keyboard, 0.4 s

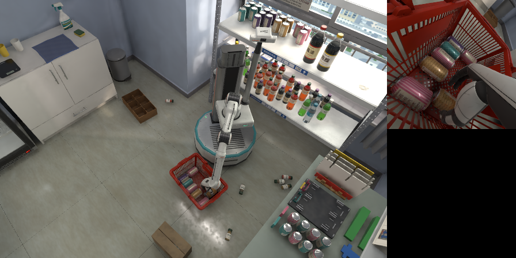R 155 2239 907, 25 96 -15, -61 27 74, 80, tips 21 16 177, 34 117 178, 9 117 178, -14 57 94, -31 56 84. Base. Camera 2333, 0 81 59, 100 -1 0

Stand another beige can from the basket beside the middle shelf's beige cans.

> d3 f31 s2 z5
